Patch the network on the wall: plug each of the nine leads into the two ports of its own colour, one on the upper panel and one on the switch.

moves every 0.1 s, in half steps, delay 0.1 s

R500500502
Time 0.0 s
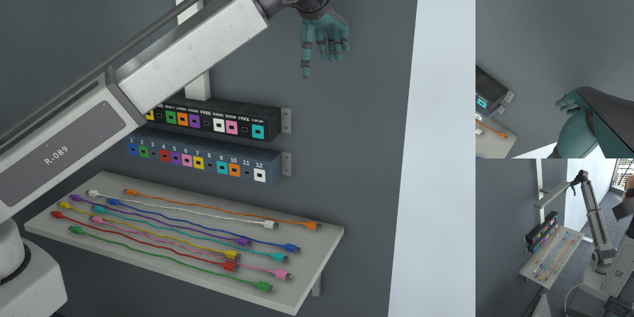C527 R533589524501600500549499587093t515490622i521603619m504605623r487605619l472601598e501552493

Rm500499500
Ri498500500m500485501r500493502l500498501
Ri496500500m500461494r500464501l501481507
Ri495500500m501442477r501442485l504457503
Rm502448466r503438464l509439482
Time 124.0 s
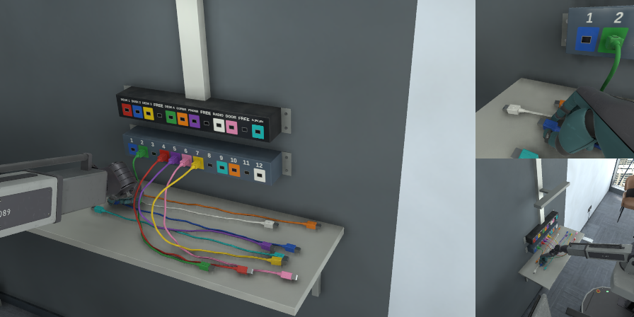C527 R400702587447581527546501589000t518539622i516570623m507536587r492531579l482532571e406656526

Rt497504500
hold
Rt497506499
hold
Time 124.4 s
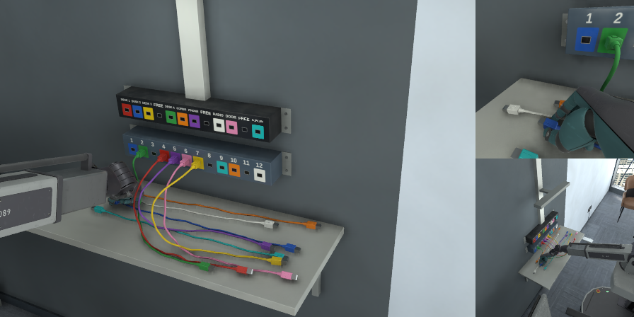C527 R400702586447581527546501589000t518541623i516571623m507537588r492531579l482532571e406656526

Rt497506499
Rt497506499
Rt497507497i500491499m500499498r500500499
Rt499515492i502481497m500498496r500499496l501500497
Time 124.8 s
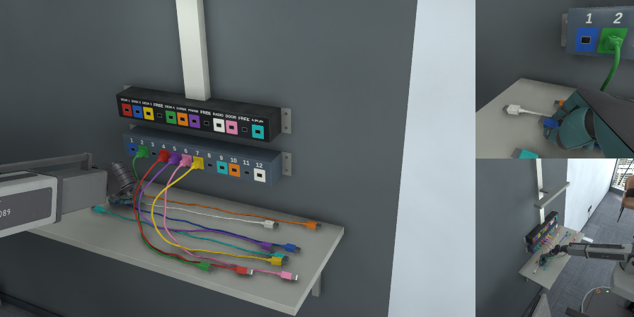C527 R400702586447581527546501589000t518542624i516571623m507537588r492531579l482532571e406656526

Rt500523487i503474493l502499496
Rt500524487i504475493m500498496r500499496
Rm500498496r500499496l502500496
Rm500498496r500499496l502500496
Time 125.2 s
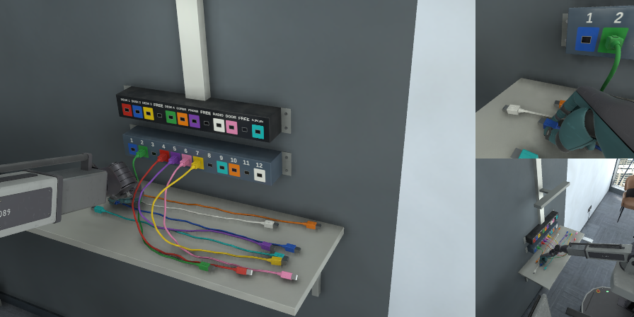C527 R400702587448581527547501589000t518542623i515566623m506537586r492531575l483531567e406656526

Rm500498496r500499496
Rm500498496r500499496l501499496
hold
Rm500499496r500499496l500499496
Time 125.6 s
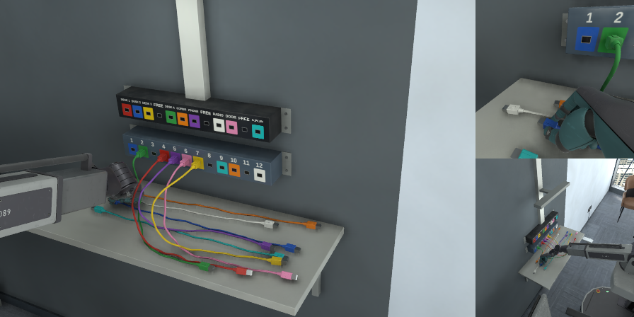C527 R400702587448581527547501589000t518543622i516566623m506535583r492529571l484531562e406656526

Rm501499496r500499496
R500500502t500526486i503474492m501499496r500499496l500500498
R492488506500504496500t503534479i506464486m501499496r500500496l500501499
R482474511498508490500t503536477i507463485m500499496l500501499
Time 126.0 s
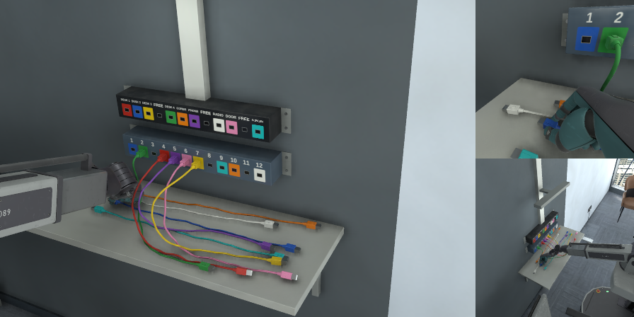C527 R400702587448581527547501589000t518543622i515566623m507535580r492528567l483530558e406656526

R470460507496516486500t502530482i506468489m500499496r500500497
R462452497497526482500t500522489i504477494m500499496r500500497l500500499
R469448483499532484500t500521490i504479495m500499496
R481448473500536488500t500524487i504474492m500499496
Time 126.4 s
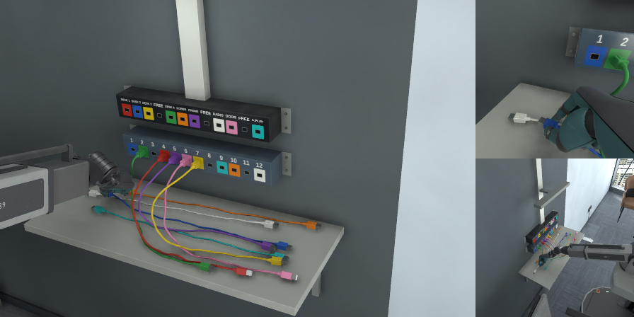C527 R394695588459586531556498583000t518543622i515567623m507534577r492528565l483531557e394648525

R493452468502538494500t501528484i504470490m500499496l501500501
R501456466502538498500t502532481i505467488m500499496
R507462468502538500500t503534479i507464486m501499496
R511464470502538500500t504535477i506462484r499501499
